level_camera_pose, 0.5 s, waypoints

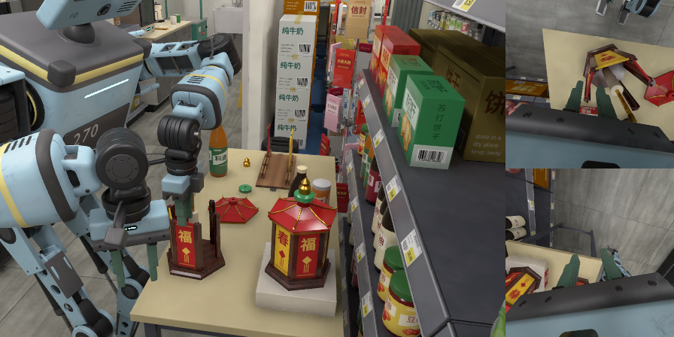R -178 460 534, 0 100 0, -95 0 -31, 39. L -147 535 822, 0 100 0, 25 0 97, 25. Base. Camera 701, 1 44 90, 100 -2 0
R455615383500600500405500469039 L463634456500600500525500597025 B500500500

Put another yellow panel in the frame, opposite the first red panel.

L470609468500600500538500593025
